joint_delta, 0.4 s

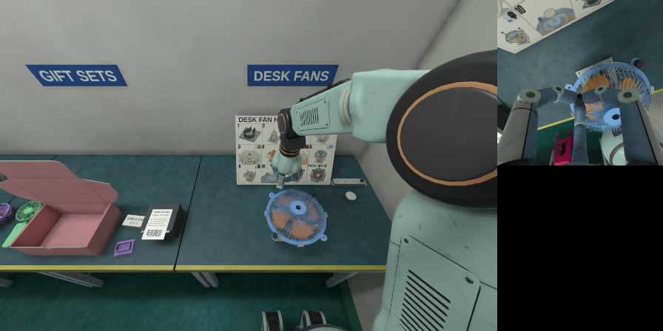R joints -11 16 104 -3 51 157, 447 89 190, 0 -1 -100, -80 -60 0, 10, tips 0 -14 132, 11 6 132, -11 6 132. Torso joints 261. Base. Camera 52 210 708, 67 0 -74, 0 -100 0

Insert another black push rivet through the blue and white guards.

R464529528498443475490t500505497i494495496m506497496
